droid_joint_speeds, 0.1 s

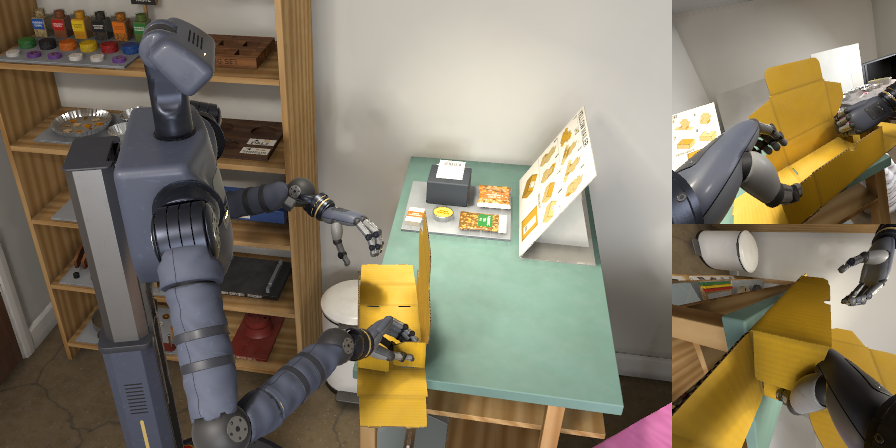R joints 6 47 -44 116 8 -25 -35, 481 -147 875, 82 -10 -57, 12 99 1, 0, tips 11 39 124, 22 51 126, 4 50 123, -12 50 120, -28 49 109. L joints -15 26 -6 128 57 -43 -10, 418 108 966, 25 -57 -78, -79 34 -50, 60, tips 15 -9 124, 21 -84 125, 4 -85 125, -12 -85 122, -27 -87 109. Torso joints 775. Base. Camera 208 -1282 1951, 9 84 -54, 99 -12 -2

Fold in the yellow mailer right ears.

[0.04, 0.01, -0.02, -0.05, 0.04, 0.04, -0.01, 0.99, 0.000, 0.000, 0.000, 0.000, 0.000, 0.000, 0.000, 0.000, 0.000, 0.000, 0.000, 0.000, 0.000, 0.000, 0.000, -0.09, 0.20, 0.03, -0.48, 1.45, 0.39, -1.17, 0.37, 0.000, 0.000, 0.000, 0.000, 0.000, 0.000, 0.000, 0.000, 0.000, 0.000, 0.000, 0.000, 0.000, 0.000, 0.000, 0.003, 0.000, 0.000, 0.00]
